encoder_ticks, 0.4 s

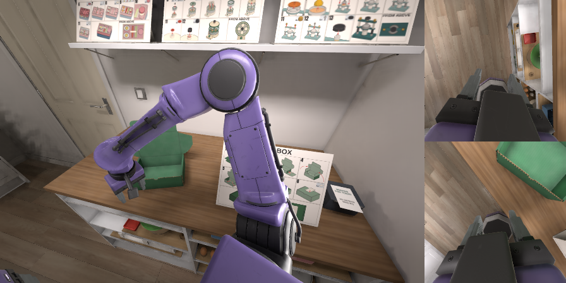R joints 158 15 19 113 -21 -51 58, 499 -186 173, 20 -1 -98, -16 -99 -2, 60. L joints 108 44 82 118 -66 -98 105, 485 114 165, 34 0 -94, -1 -100 0, 60. Torso joints 747. Base. Head -59 36. Camera 96 -72 619, 42 -69 -59, -86 -52 0
3849,2223,2264,3329,1805,1466,2703,60,3277,2545,2976,3396,1298,928,3241,60,747,0,0,2048,1378,2458

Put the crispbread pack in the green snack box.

3929,2406,2121,3345,1744,1381,2543,60,3277,2547,2976,3396,1299,928,3240,60,746,0,0,2048,1378,2458
